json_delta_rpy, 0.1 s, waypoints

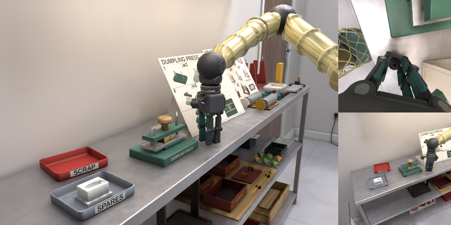R 546 -210 25, -1 0 -100, 67 -74 -1, 27. Camera 420 768 373, 25 -93 -26, -97 -26 -1

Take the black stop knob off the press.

{"arm": {"position": {"x": 0.1, "y": 0.1, "z": 0.0}, "rotation": {"roll": 0.1, "pitch": -0.2, "yaw": 0.1}, "grip": 0.37}}
